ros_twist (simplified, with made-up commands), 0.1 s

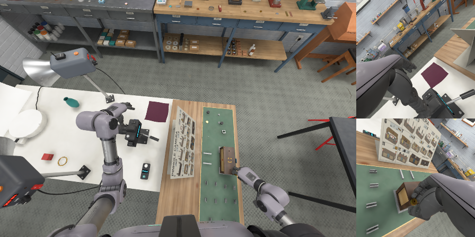R 136 -369 115, 1 -1 -100, 82 58 0, 23, tips 15 28 125, 22 66 125, 5 66 125, -11 40 66, -27 38 59. L 480 270 319, 0 0 -100, -94 34 0, 96, tips 15 12 123, 26 -105 124, 5 -106 125, -16 -106 122, -40 -102 103. Base. Head -3 69. Camera 216 -3 939, 36 -2 -93, -5 -100 0

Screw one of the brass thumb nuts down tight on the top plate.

right_twist: {linear: {x: 0.000, y: 0.000, z: 0.000}, angular: {x: -0.03, y: 0.02, z: 1.45}}
right_gripper: {position: 0.024}
right_thumb: {thumb_x: 0.000, thumb_y: 0.000, thumb_z: 0.000}
right_index: {index_x: 0.000, index_y: 0.000, index_z: 0.000}
right_middle: {middle_x: 0.000, middle_y: 0.000, middle_z: 0.000}
right_ring: {ring_x: 0.000, ring_y: 0.000, ring_z: 0.000}
right_little: {little_x: 0.000, little_y: 0.000, little_z: 0.000}
left_twist: {linear: {x: 0.000, y: 0.000, z: 0.000}, angular: {x: 0.00, y: 0.00, z: 0.00}}
left_gripper: {position: 0.096}
left_thumb: {thumb_x: 0.000, thumb_y: 0.000, thumb_z: 0.000}
left_index: {index_x: 0.000, index_y: 0.000, index_z: 0.000}
left_middle: {middle_x: 0.000, middle_y: 0.000, middle_z: 0.000}
left_ring: {ring_x: 0.000, ring_y: 0.000, ring_z: 0.000}
left_little: {little_x: 0.000, little_y: 0.000, little_z: 0.000}
cmd_vel: {linear: {x: 0.000, y: 0.000}, angular: {z: 0.00}}
head: {pan: 0.00, tilt: 0.00}
